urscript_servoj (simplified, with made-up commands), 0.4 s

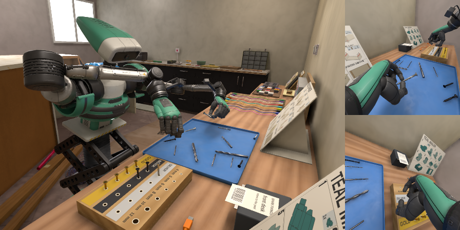R joints 141 44 -112 118 72 -88 103, 549 -159 125, 10 -1 -100, 85 -52 9, 12, tips 17 28 106, 18 67 108, 6 43 74, -10 41 65, -21 39 59. L joints 75 64 -53 92 128 -58 -17, 567 185 93, -21 -62 -76, -77 58 -26, 0, tips 18 -38 106, 19 -53 108, 7 -45 64, -10 -42 58, -22 -41 52. Torso joints 136. Base. Camera 862 -737 426, -46 83 -32, 87 49 4
right: servoj([2.4657, 0.7722, -1.9626, 2.0530, 1.2540, -1.5323, 1.7991])
right: rq_move(222)
right: set_thumb([0.017, 0.028, 0.106])
right: set_index([0.018, 0.067, 0.108])
right: set_middle([0.006, 0.043, 0.074])
right: set_ring([-0.010, 0.041, 0.065])
right: set_little([-0.021, 0.039, 0.059])
left: servoj([1.3142, 1.1184, -0.9283, 1.6072, 2.2372, -1.0201, -0.2939])
left: rq_move(255)
left: set_thumb([0.018, -0.038, 0.106])
left: set_index([0.019, -0.053, 0.108])
left: set_middle([0.007, -0.045, 0.064])
left: set_ring([-0.010, -0.042, 0.058])
left: set_little([-0.022, -0.041, 0.052])
set_torso([0.136])
set_base([0.000, 0.000, 0.0000])

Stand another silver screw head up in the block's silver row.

right: servoj([2.4860, 0.4340, -1.7909, 1.8742, 1.4331, -1.5891, 1.8765])
right: set_index([0.018, 0.066, 0.108])
left: servoj([1.1861, 1.1923, -0.8892, 1.7778, 2.4945, -0.7337, 0.0158])
left: set_thumb([0.018, -0.041, 0.105])
left: set_index([0.020, -0.049, 0.106])
left: set_middle([0.007, -0.044, 0.065])
left: set_ring([-0.010, -0.042, 0.057])
left: set_little([-0.021, -0.040, 0.053])
set_torso([0.135])
set_base([0.000, 0.000, 0.0001])
